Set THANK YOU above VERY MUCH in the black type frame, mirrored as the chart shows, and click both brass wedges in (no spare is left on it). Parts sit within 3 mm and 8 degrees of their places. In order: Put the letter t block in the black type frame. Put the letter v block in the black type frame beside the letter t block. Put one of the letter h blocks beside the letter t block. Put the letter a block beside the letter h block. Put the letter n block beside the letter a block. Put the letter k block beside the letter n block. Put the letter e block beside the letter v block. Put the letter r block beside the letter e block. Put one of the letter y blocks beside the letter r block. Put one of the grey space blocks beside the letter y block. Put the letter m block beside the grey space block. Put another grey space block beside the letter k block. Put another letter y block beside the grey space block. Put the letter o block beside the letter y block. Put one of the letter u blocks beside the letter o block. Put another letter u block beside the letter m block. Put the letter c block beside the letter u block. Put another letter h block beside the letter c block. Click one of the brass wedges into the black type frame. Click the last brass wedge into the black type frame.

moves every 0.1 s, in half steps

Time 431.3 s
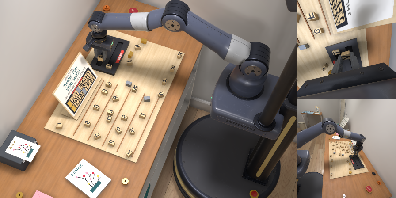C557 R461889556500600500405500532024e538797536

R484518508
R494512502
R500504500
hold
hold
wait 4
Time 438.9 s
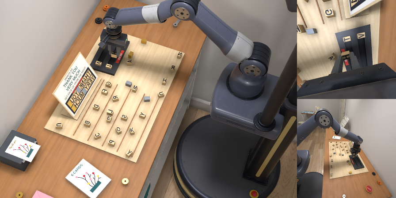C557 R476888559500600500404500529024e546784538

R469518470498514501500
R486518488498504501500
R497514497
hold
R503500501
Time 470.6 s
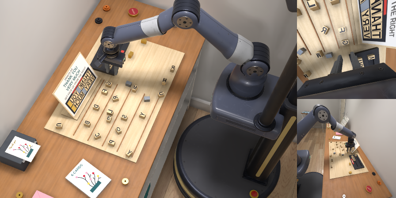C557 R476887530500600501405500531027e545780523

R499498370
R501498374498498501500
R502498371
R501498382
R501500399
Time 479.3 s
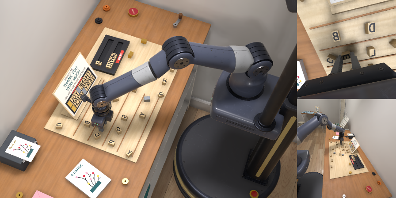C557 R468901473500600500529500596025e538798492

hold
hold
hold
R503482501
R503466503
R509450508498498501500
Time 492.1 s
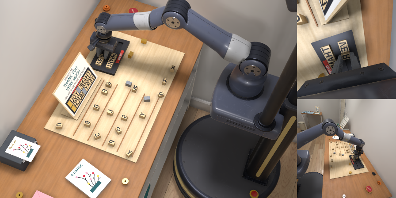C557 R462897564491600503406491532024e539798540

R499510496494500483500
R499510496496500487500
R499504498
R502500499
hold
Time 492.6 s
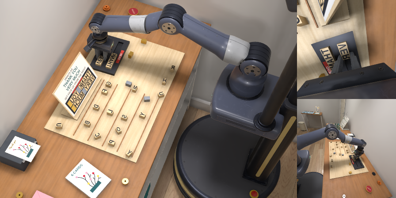C557 R462900563501600500405501532024e536806540

hold
R503500501500500500510
R503500501500500500509
hold
hold
R502492499
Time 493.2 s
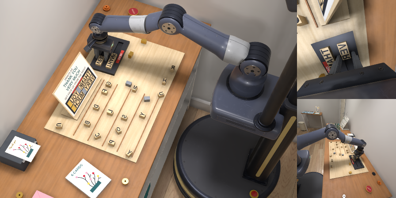C557 R462900563501600500405501532033e536807540

R502480499
R504462494
R508448485500498500500
R517448463500492500503
R531460433500486500500
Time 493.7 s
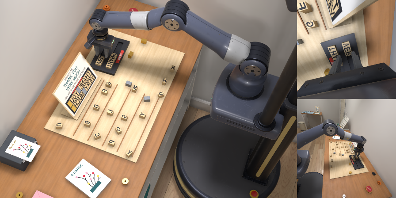C557 R464890559501600500404500529036e539798538

R539476407500478500500
R545490393500468500500
R551496385500462500500
R551498380498460501500
R549498381498460501500
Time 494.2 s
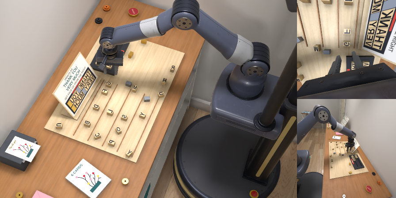C557 R475887530500600500400500500036e546780522

R550498383499460498500
R549498379499460498500
R543498381500460500500
R538498378498460501500
R535498375498460501500
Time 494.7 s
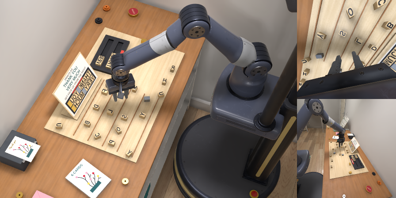C557 R486887500500600501406500466036e552773505

R528498373498460501500
R523498377500460500500
R520498376500462500500
R520498376497464499500
R518500387497470499500
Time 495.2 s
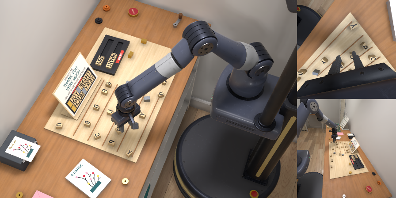C557 R493887461500600500428500431036e555775487

R516500400498480501500
R513502424500490500500
R510506448500496500500
R506508468
R502510487498500501500
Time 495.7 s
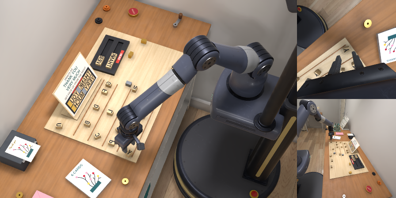C557 R496888442500600501435501424036e556780477

R502508499
hold
hold
hold
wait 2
R501514502
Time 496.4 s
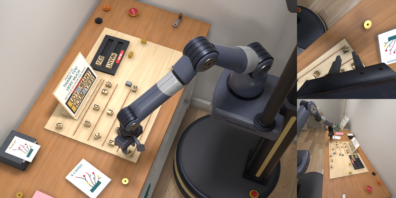C557 R496890442500600500435500424036e555780477

R501528502
R501540504
R501542504
R501532502
R501518502
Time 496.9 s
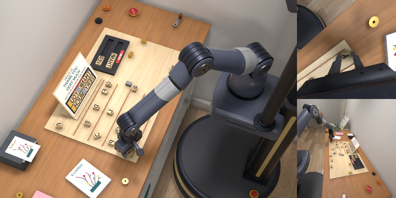C557 R496899442500600500435500424036e552785475

R503506501
hold
hold
R500498500500500500479
hold
hold
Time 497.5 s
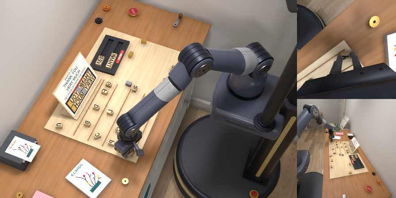C557 R496900442500600500435500424026e552786475

hold
hold
hold
R503486501
R503470503
R501454508
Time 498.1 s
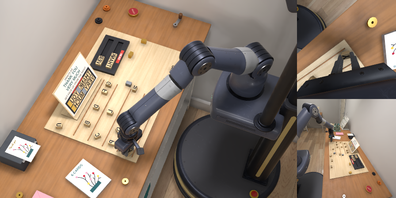C557 R496897442500600500435500424024e553784476

R496444520500502500500
R489450550500508500500
R483466581500514500500
R474482607500524500500
R469492624500534500500
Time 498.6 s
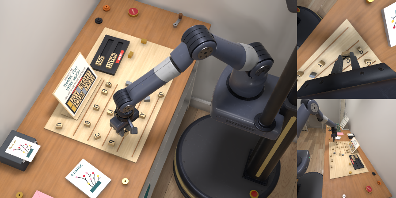C557 R491887463500600500425500434024e554776486

R469498630500538500500
R469498630500540500500
R468498628502540499500
R468498633502542499500
R469498630501540502500
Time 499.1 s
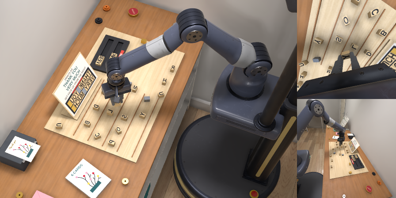C557 R482887498500600500405500468024e549776505

R468498633501540502500
R468498628500540500500
R468500628502540499500
R468498633503540501500
R470498632500540500500
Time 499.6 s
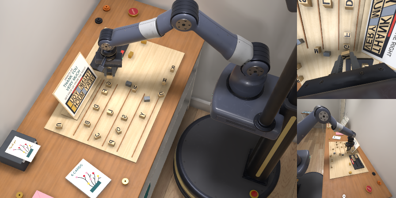C557 R472887534500600500400500505024e544782523

R469498630500540500500
R468498628501538502500
R472500614501528502500
R479504595500516500500
R484512566502508499500
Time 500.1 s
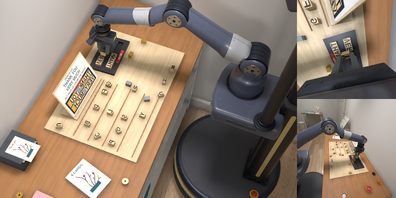C557 R465888565500600499405501531024e540796540

R490518541
R495518518
R502512506
R503506501
hold
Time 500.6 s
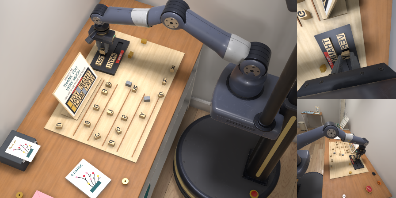C557 R463892568500600500405500532024e538802543

hold
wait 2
R502508499503500510500
R499518498506500517500
R501520497505500515500
R502522499502500508500
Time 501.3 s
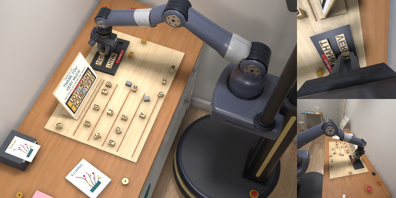C557 R463895568492600503405491531024e540798542

R504514501
R506508500499500496500
R501506497496500489500
R497510497494500483500
R499510496496500487500
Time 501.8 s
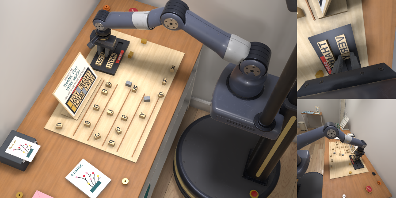C557 R463899568499600501405498532024e537804543

R499506498
hold
hold
R502500499501500502510
R502500499501500502509
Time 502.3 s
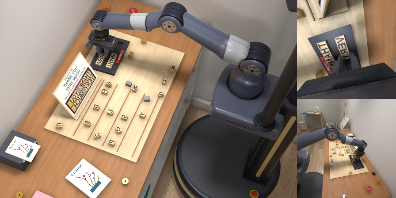C557 R463900567501600500405500532028e537806543

hold
hold
R502496499
R502484499
R504470499
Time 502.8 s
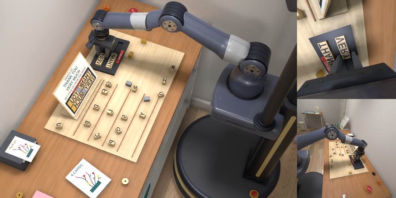C557 R463898567500600500405500532033e537806542

R513454489
R525446475500498500503
R546452449500494500500
R570470424500490500500
R584486409498490501500
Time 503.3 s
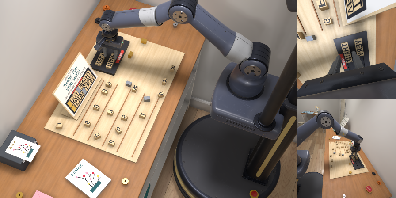C557 R475887554500600501404499527036e544786536

R590496401497488499500
R593500398499488498500
R593500398500488500500
R592498401500488500500
R590500403499488498500
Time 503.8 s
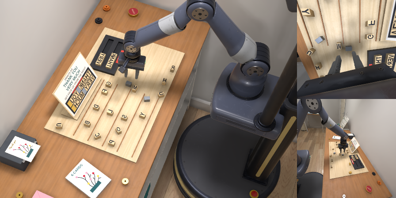C557 R500887526499600501401499515036e557767522

R586500409499490498500
R573502421497492499500
R553504443
R538508460500498500500
R519510481
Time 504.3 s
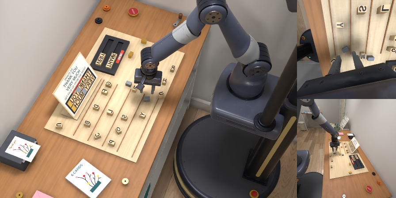C557 R515889509499600501401499510036e564760512

R507510496
R503506501
hold
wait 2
R501500502
hold
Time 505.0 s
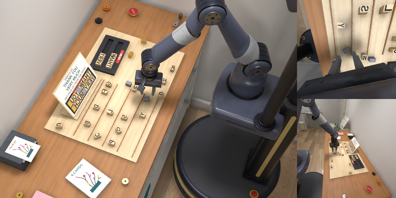C557 R515890509500600500401500510036e564761512

hold
hold
R501504497500494500500
R498512494500484500500
R496522493500474500500
R496528495500468500500
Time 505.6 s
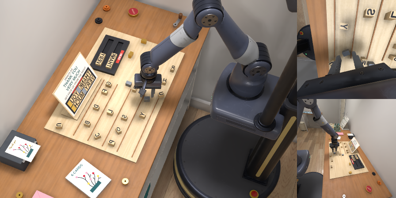C557 R514894508500600500400500496036e561763511

R499532496500478500500
R502532499
R503524501
R503514501498500501479
hold
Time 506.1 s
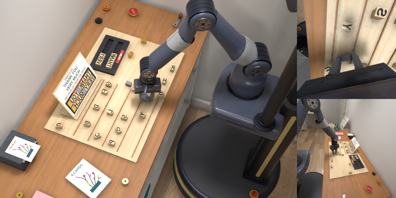C557 R514900508500600500401500489035e556767511

R501500502
hold
hold
hold
R502486499
R501472502
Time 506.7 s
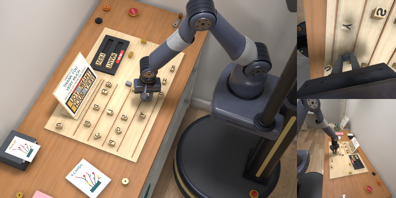C557 R514899508500600500401500489024e557767511

R499456504
R494446513500502500500
R476450535500506500500
R457464562500510500500
R439482583500516500500
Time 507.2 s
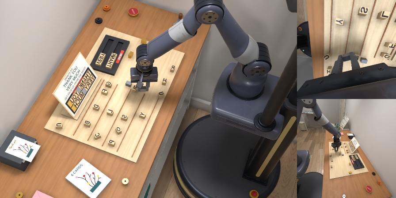C557 R508888515500600499400500493024e562762515

R427492598500520500500
R423498605502522499500
R423498605502522499500
R424498603501522502500
R424498603501522502500
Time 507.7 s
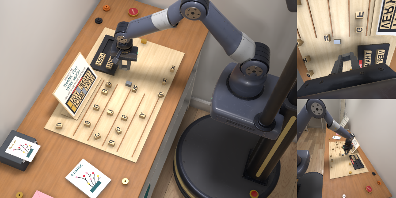C557 R489887540501600500401501511024e552774529

R422498603501522502500
R425500600501522502500
R436502588501518502500
R446504574503512501500
R464512550503506501500
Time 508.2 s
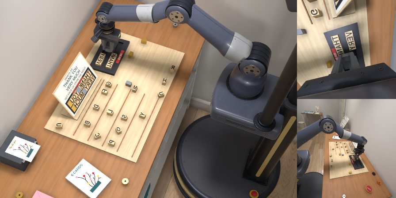C557 R468887568500600500405500531024e542794542

R478520530500502500500
R491518511
R497512503
R500504500
R502502499
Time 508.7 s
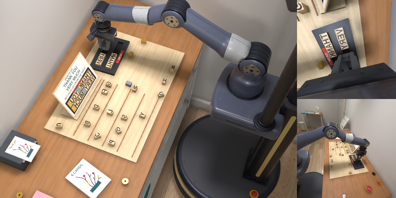C557 R465892572500600500405500531024e539802545

hold
hold
hold
R501508502502500508500
R501518502504500513500
R502522499505500515500
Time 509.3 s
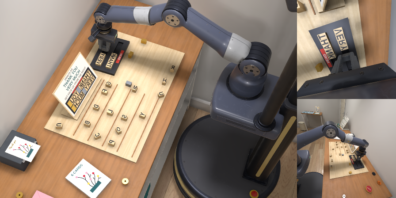C557 R465894572496600501405495531024e540800545

R502520499504500513500
R502516499
R503510501
R506504500
R508506499
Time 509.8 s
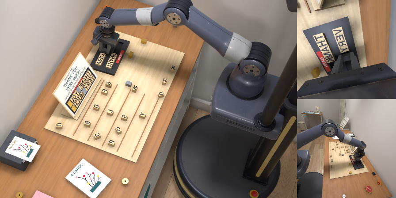C557 R465897572489599503406489531024e541798544

R508506498497500490500
R506508498494500483500
R501508497495500485500
R499508496496500489500
R499506496
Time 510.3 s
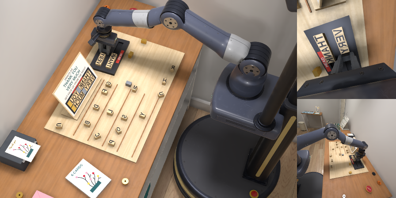C557 R465900572500600500405500531024e538806545

R499504498
R501504497
hold
hold
R501504497500500500510
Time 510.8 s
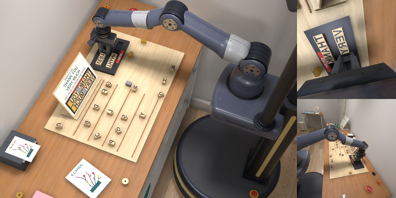C557 R465900572500600500405500532025e538806545

R501504497500500500509
hold
hold
R502496499
R502484499
R506464494501496502500
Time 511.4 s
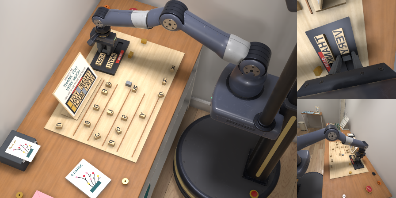C557 R465898571501600500405500531033e538806545

R512446486501490502500
R524444469500474500503
R537458452500454500500
R550476433500436500500
R560488421500424500500
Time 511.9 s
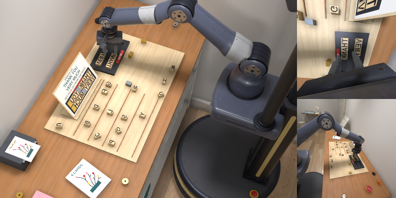C557 R474887559500600500400500491036e544788538

R566496413500416500500
R567498411500414500500
R566498411499416498500
R566498411499416498500
R560500421500426500500
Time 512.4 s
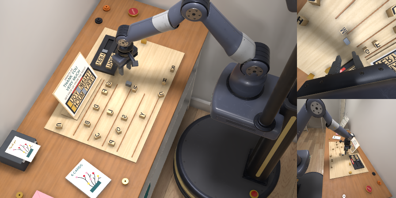C557 R491887534500600500437500422036e553772526

R553500432500440500500
R545502443500460500500
R534506457499480498500
R521510474
R509510489498500501500
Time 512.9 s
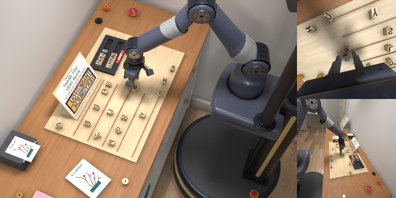C557 R500889522500600500459500409036e557767519

R505508496498500501500
hold
hold
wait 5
R500512500500496500500
R500528500500494500500
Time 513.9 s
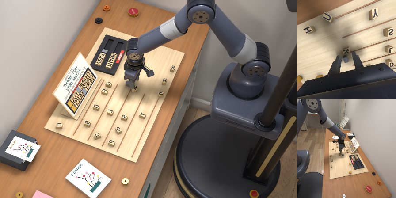C557 R500891522500600500461500408036e556768519

R500540500500494500500
R500542500501494502500
R503532501
R503516501
R503506501500500500500
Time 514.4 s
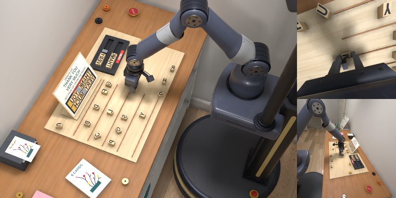C557 R500900522500600500464500407036e551773519

hold
hold
R502498499500500500479
hold
hold
hold
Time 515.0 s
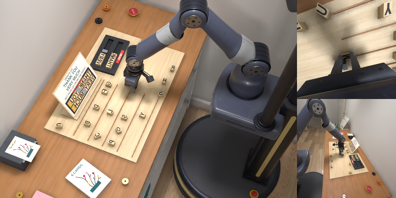C557 R500900522500600500464500407025e551773519

hold
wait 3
R503488501
R501474502
R499456504500502500500
R496446512500506500500
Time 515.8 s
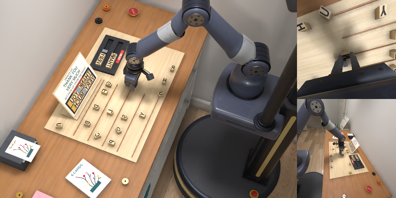C557 R500897522500600500464500407024e554770519

R485450530500518500500
R474466549500534500500
R461480567500554500500
R452490579500570500500
R446494587500578500500
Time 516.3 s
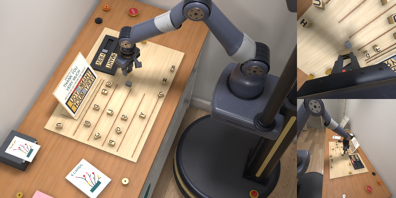C557 R491887537500600500430500428024e553771526

R445498590500582500500
R446498591501582502500
R445498590501580502500
R447498589501578502500
R450500584500574500500
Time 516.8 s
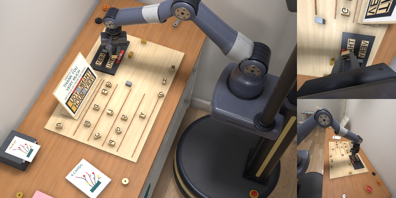C557 R476887561500600500400500497024e546785539

R457502573500560500500
R465506560501542502500
R474514544501524502500
R484520528
R494518513500502500500
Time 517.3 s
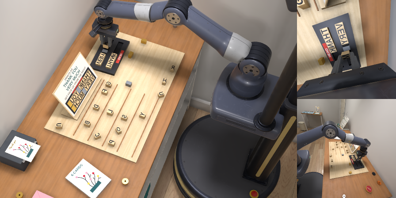C557 R467890576500600500405500531024e540801547

R499510503
R502504499
hold
hold
hold
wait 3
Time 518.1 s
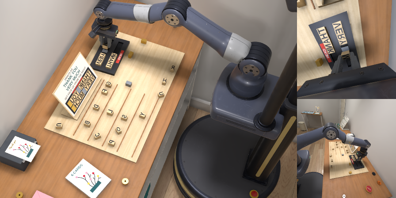C557 R466892576500600500405500532024e540802547

R500508500503500510500
R500518500508500516500
R502520499507500515500
R502520499503500510500
R504520499501500502500
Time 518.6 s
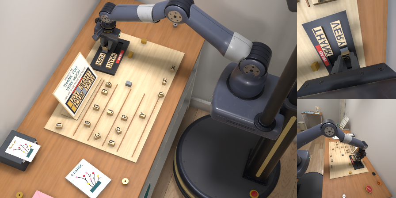C557 R466895576490599504406489531024e542797546

R505522496498500494500
R503528495496500487500
R500532494494500481500
R499532492
R501526491498500494500
